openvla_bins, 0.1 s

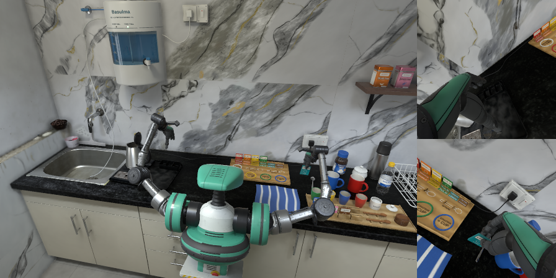R 610 171 1546, -5 85 52, 20 -50 84, 1, tips 15 38 124, 24 54 126, 6 55 125, -10 41 57, -22 41 52. L -239 21 1534, 1 89 45, -20 44 -88, 96, tips 15 12 123, 21 -106 124, 4 -106 125, -13 -107 122, -28 -104 102. Base. Camera 1010, -1 -89 -45

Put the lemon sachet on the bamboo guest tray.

119 121 143 129 127 129 1 128 128 128 128 128 128 128 128 128 128 128 128 128 128 128 128 128 128 128 128 128 255 128 128 128 128 128 128 128 128 128 128 128 128 128 128 128 128 128 128
